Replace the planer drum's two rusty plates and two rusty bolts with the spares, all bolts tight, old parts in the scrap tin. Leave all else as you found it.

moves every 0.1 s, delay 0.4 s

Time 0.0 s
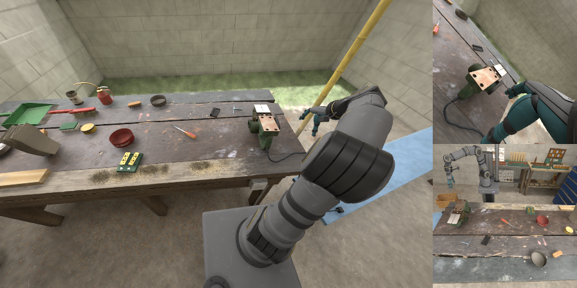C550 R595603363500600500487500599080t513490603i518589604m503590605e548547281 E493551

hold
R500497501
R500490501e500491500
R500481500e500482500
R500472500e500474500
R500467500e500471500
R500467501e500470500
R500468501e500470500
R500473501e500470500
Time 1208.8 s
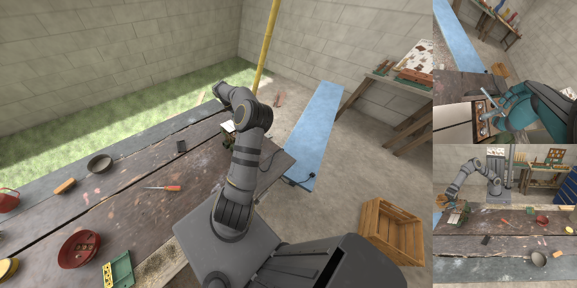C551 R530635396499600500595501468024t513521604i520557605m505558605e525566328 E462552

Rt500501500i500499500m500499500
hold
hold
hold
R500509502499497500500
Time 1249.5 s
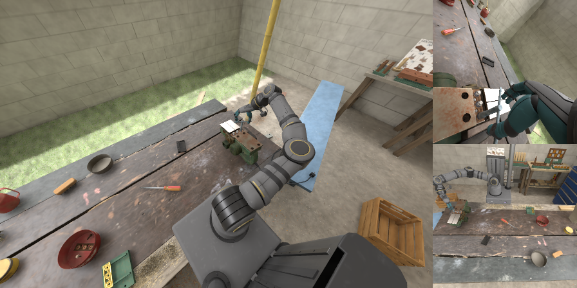C551 R535636402501600501404501529053t513507605i520572605m505572605e564596318 E462552

hold
R501499500500525500500e515494478
R501497500500550500500
R502493499501571500500
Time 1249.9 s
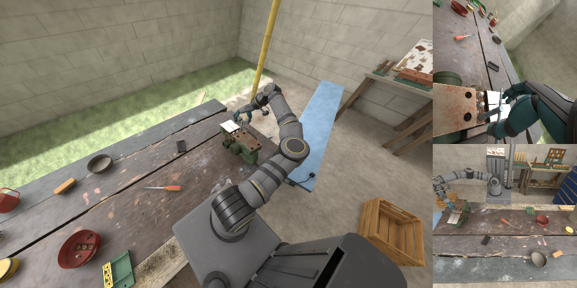C551 R535637402500600500402500522053t513507605i520572605m505572605e562597322 E462552

R501491497501581500500e504436444
R499490497501584501500
R498492496501585501500
R498492496502585501500
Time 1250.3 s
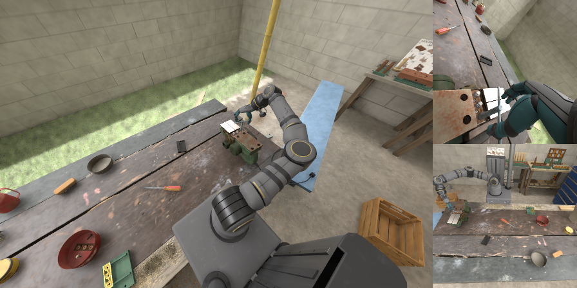C551 R536636402501600499412502547053t513507605i520572605m505572605e565596317 E462552

R499491496502585500500e407423505
R500489498503586500500e418452517
R501489499504587499500e440481529
R500491501504587498500e459503541
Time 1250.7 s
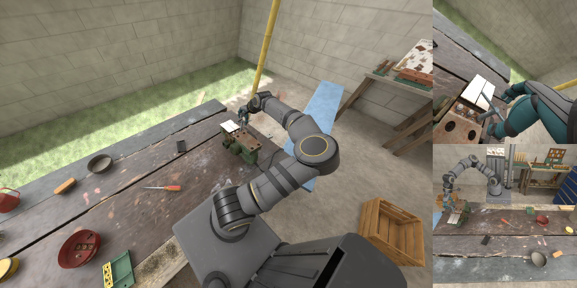C551 R535634402501600497479503598053t513507605i520572605m505572605e562574304 E462552

R499494501503587497500e472520551
R497496500501587497500e478533559
R496499499500587497500e479544563
R495500499498586497500e477554563
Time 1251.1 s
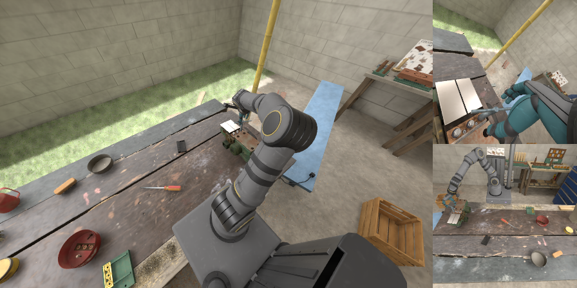C551 R536632400498600497562504578053t513507605i520572605m505572605e538555307 E462552

R495502499498582498500e476561558
R495506498498561498500
R496511498498537499500
R497515498
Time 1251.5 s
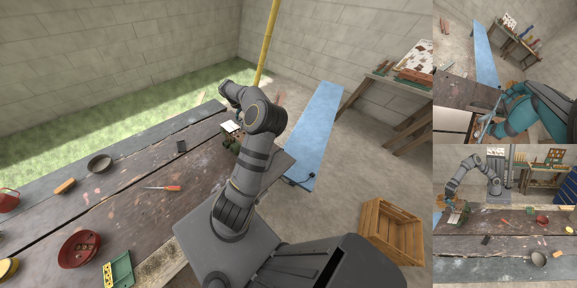C551 R536631401498600501600502499053t513507605i520572605m505572605e531562322 E462552

R499517498499502500500
R500514499499477500500
R501508499500451500500e515463472
R502503499500430500500e519450457
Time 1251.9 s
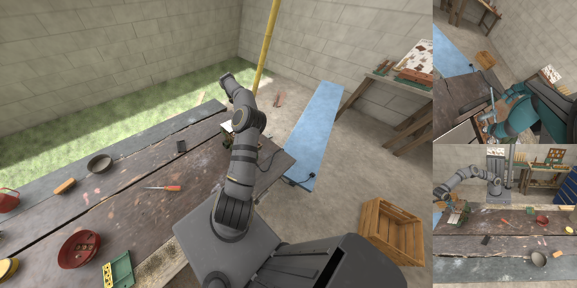C551 R535632401500600501581500441053t513507605i520572605m505572605e525577336 E462552

R502500499500420500500
R501499499500416500500
R500500499499415499500e518459441
R500500499499414499500
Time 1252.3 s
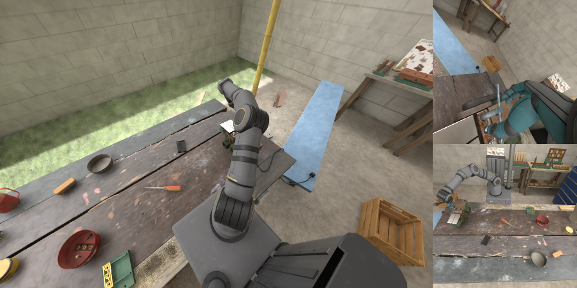C551 R535637401500600500593500462053t513507605i520572605m505572605e526575335 E462552

R500500499499414500500e528482451
R500501500500416500500
R500500502501418501500e564522468
R501498503502421501500
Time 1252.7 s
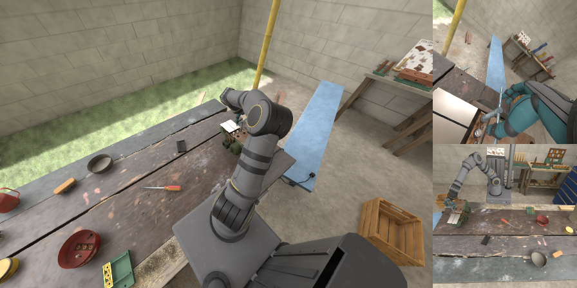C551 R536636401500600500589501546053t513507605i520572605m505572605e532560319 E462552

R502495505503422502500
R504493505503421502500
R503494505502419503500e553598520
R502497504501416503500e523587540
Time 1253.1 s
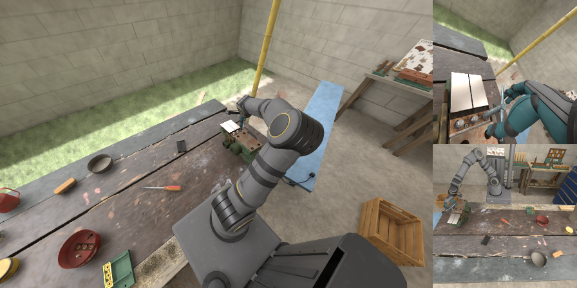C551 R535638400501600496521504598053t513507605i520572605m505572605e542557306 E462552

R499501502500415503500e495569557
R498503500500429503500
R497503499500453503500
R498501499499491502500
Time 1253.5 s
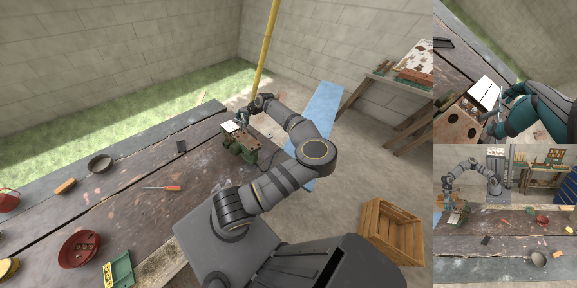C551 R535636402503600499443503582053t513507605i520572605m505572605e565580305 E462552

R500499499499530501500e513488475
R501496498499559500500
R501493497500576500500e511446444
R500491497501583501500e489424451
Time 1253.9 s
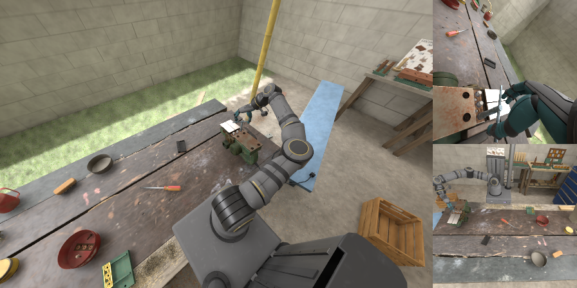C551 R535636402501600501404501527053t513507605i520572605m505572605e564597319 E462552

R498491496501585501500e458407465
R498492496502585501500e427402483
R498491496502585501500e409414499
R499490497503586500500e411440513
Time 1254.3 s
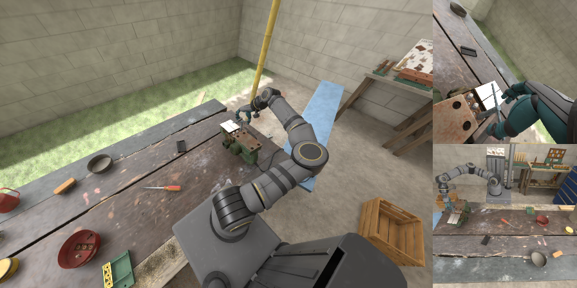C551 R536635402502600499432503573053t513507605i520572605m505572605e567590311 E462552

R501489499504586499500e429469525
R501490500504587498500e451494536
R500492501503587497500e468513547
R498495501502587497500e476528556
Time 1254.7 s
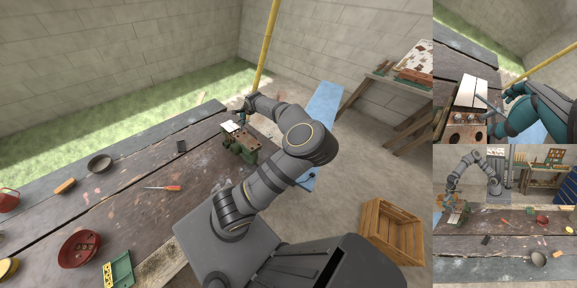C551 R535634401500600496513504599053t513507605i520572605m505572605e552563303 E462552

R497498500500587497500e478540562
R496500499499587498500
R495501499499586498500
R494504498498571498500
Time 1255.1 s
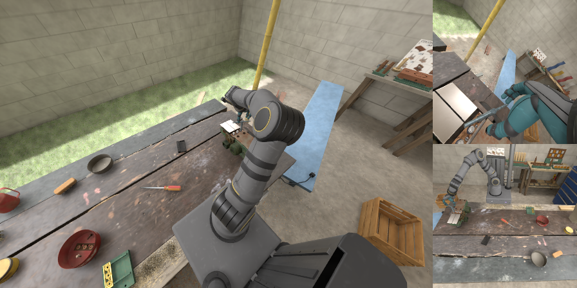C551 R536631401498600499586502552053t513507605i520572605m505572605e534556312 E462552

R495508498498546498500
R496513498
R498517498
R499515499499503500500e503509504
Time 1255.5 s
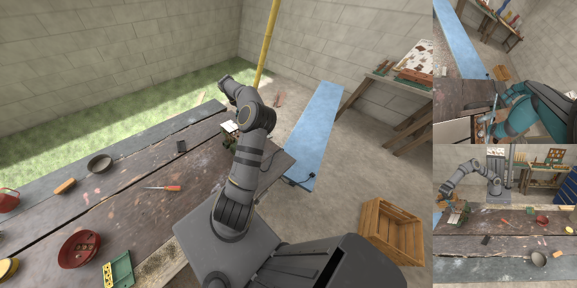C551 R536631401499600501594502465053t513507605i520572605m505572605e528568329 E462552

R499511500
R500505500
hold
hold
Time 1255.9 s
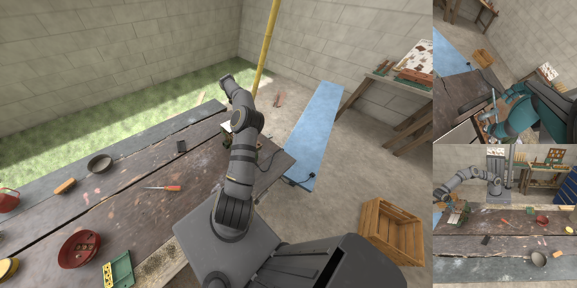C551 R534634400500600500580500439053t513507605i520572605m505572605e524578337 E462552

R500500500500496500500
R500500500500475500500
R501499500500451500500e514460470
R502499499500431500500
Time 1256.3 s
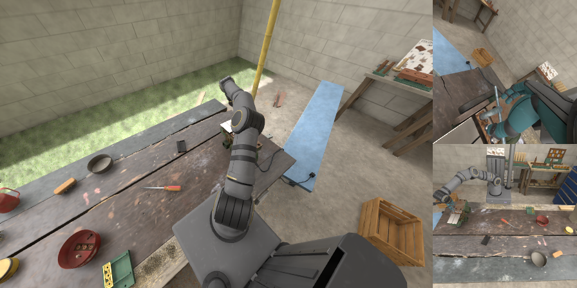C551 R534636400500600500579500439053t513507605i520572605m505572605e525580338 E462552

R502499499500420500500
R502499499500416500500e520451441
R501500499500415500500
R501500499500414500500e521470443
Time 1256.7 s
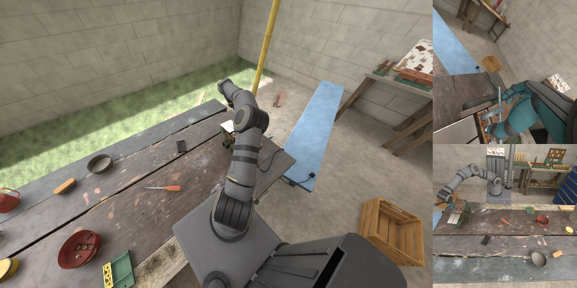C551 R535637401500600500593500463053t513507605i520572605m505572605e526575335 E462552

R500500499500414500500
R499500500500416500500e542499459
R500499501500419500500
R501498503501420501500
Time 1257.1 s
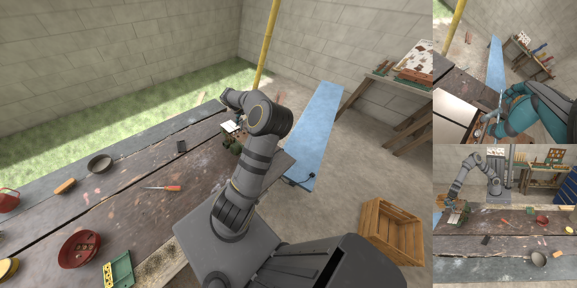C551 R536637401500600500589501546053t513507605i520572605m505572605e532560319 E462552

R502495505503420501500
R503494506503419502500e577597502
R503495505503417503500
R502498504501415503500
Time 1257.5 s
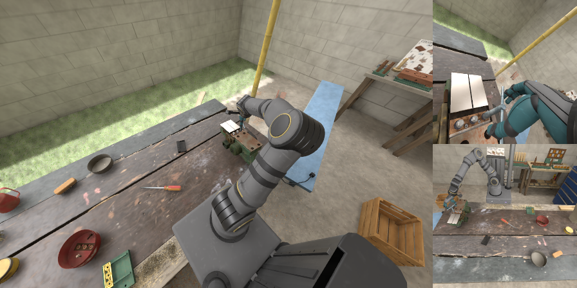C551 R535638400501600496521503598053t513507605i520572605m505572605e543557306 E462552

R500501502500415503500
R497502500499431504500
R497502499499456503500
R498500498499495502500e499506504
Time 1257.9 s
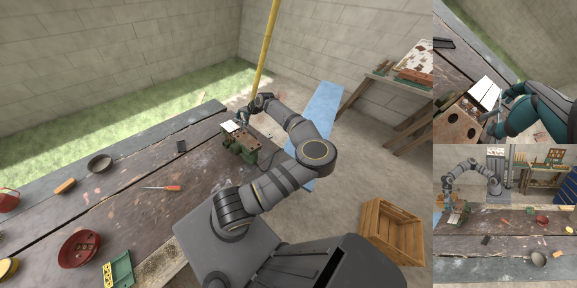C551 R535636402503600499441503581053t513507605i520572605m505572605e566581305 E462552

R500498499500533501500
R501495498500562500500
R501492498500577500500e510445444
R500491497501583501500
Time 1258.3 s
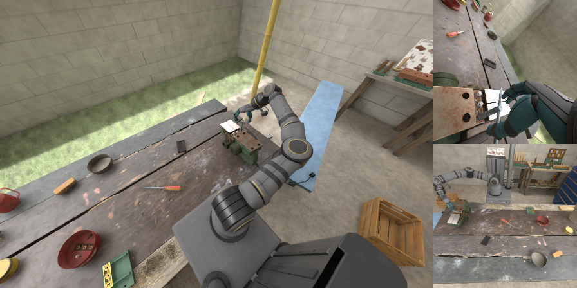C551 R535636402501600500404501527053t513507605i520572605m505572605e563596320 E462552

R499492496501585501500
R498492496501585501500
R498492496502585501500e408416501
R500490497503586500500e413444514
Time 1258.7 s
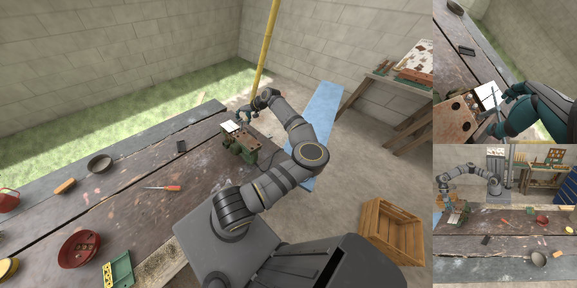C551 R536635402502600499434502575053t513507605i520572605m505572605e567589310 E462552

R501489499504587499500e432472525
R501490500504587498500e453496537
R500492501503587497500e469515548
R498495501502587497500e476529557
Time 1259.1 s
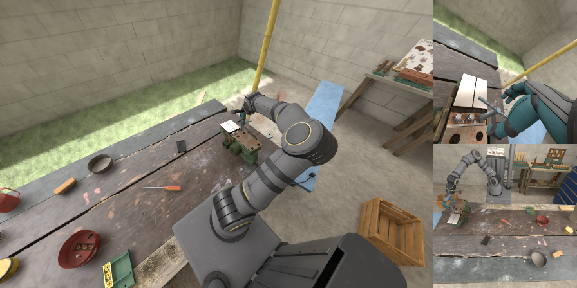C551 R535634401500600496515504599053t513507605i520572605m505572605e551562303 E462552

R497498500500587497500e478541562
R495499499499587497500
R495500499498586498500
R494504498498569498500
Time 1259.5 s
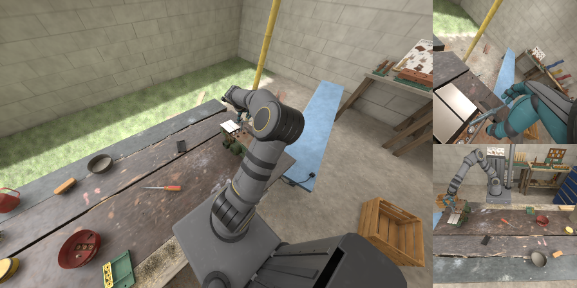C551 R536631401498600499587502550053t513507605i520572605m505572605e534556312 E462552

R495509498498544498500
R496514498
R498517499e501513507
R500515500500485500500e509492494
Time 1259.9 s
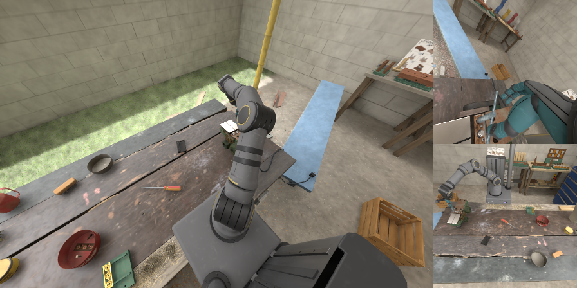C551 R536630401499600501593502463053t513507605i520572605m505572605e528569330 E462552

R501510500500459500500e516470476
R502504499500435501500e519452460
R502500498500422500500e520447448
R501499498500417500500
